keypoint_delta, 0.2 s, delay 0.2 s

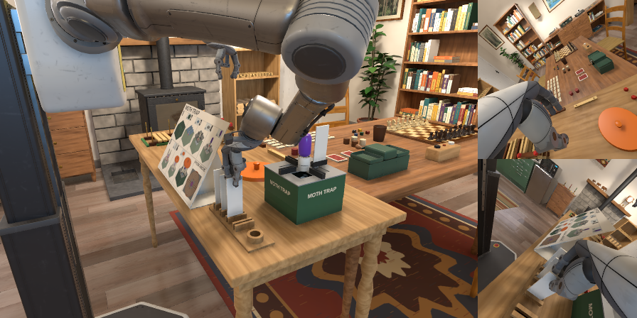R -21 353 794, -1 100 2, -50 -2 87, 2, tips 17 41 134, 26 58 136, 6 59 135, -11 43 70. L -47 106 1258, 0 100 0, -76 0 -65, 47, tips 13 -19 134, 25 -82 135, 6 -82 135, -11 -44 71. Base. Camera 487, -1 34 94, 100 2 0

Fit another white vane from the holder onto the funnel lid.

R505410500503500503503501492t501504500i500498499m500500500r500501498 L500500500496500497503500503t500500500i500499500m500500500r500500500 B500500500
